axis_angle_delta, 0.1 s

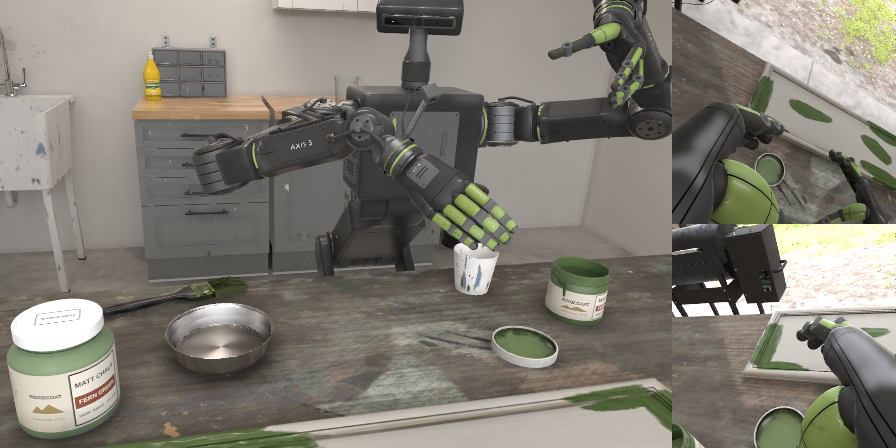R 556 -75 992, 9 76 -65, 100 -6 7, 96, tips 15 -32 110, 21 126 111, 4 127 112, -13 127 108, -30 122 87. L 469 106 1200, 19 -86 -47, -85 -38 36, 96, tips 15 12 123, 21 -106 124, 4 -106 125, -13 -107 122, -28 -104 102. Camera 1247 -472 1251, -91 22 -34, 22 97 4

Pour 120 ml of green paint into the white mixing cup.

right position: -0.3 4.4 -2.5; rotation: 0.00 0.37 0.93 4.5; thumb: 0.0 0.0 0.0; index: 0.0 0.0 0.0; middle: 0.0 0.0 -0.1; ring: 0.0 0.0 0.0; little: 0.0 0.0 0.0
left position: 0.0 0.0 0.1; rotation: -0.33 -0.90 -0.28 0.1
